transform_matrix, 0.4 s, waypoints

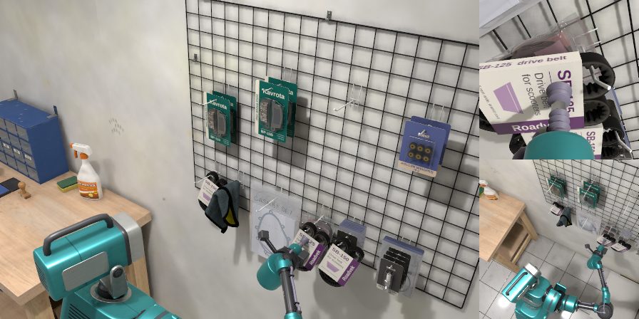R 526 -292 1201, 100 3 -7, 7 -21 97, 0. Camera -406 -743 2042, 70 52 -49, 60 -80 0
matrix: -0.014 0.072 0.997 0.526 0.976 -0.214 0.029 -0.292 0.216 0.974 -0.067 1.201; gripper: 0.000

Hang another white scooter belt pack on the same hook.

matrix: -0.007 0.071 0.997 0.472 0.977 -0.214 0.022 -0.277 0.215 0.974 -0.067 1.212
